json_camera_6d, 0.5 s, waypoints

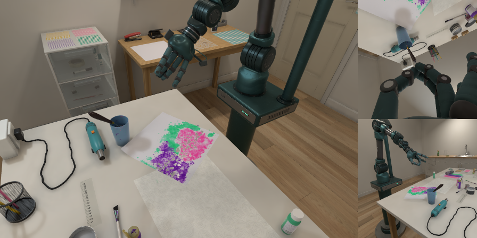R -58 -158 760, -61 77 17, 19 36 -91, 0, tips 0 -6 143, 35 92 137, 12 3 146, -12 3 146, -35 93 137. Camera 667, 2 -77 -63
{"arm": {"position": [-0.058, -0.158, 0.760], "rotation": [0.769, 0.524, 0.367, 0.194, 0.357, -0.914], "gripper": 0.000, "thumb": [0.000, -0.006, 0.143], "index": [0.035, 0.092, 0.137], "middle": [0.012, 0.003, 0.146], "ring": [-0.012, 0.003, 0.146], "little": [-0.035, 0.093, 0.137]}}

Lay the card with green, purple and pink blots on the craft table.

{"arm": {"position": [-0.107, -0.109, 0.849], "rotation": [0.732, -0.051, 0.679, 0.562, 0.608, -0.560], "gripper": 0.000, "thumb": [0.000, -0.005, 0.143], "index": [0.035, 0.091, 0.138], "middle": [0.012, 0.004, 0.146], "ring": [-0.012, 0.002, 0.145], "little": [-0.035, 0.091, 0.138]}}
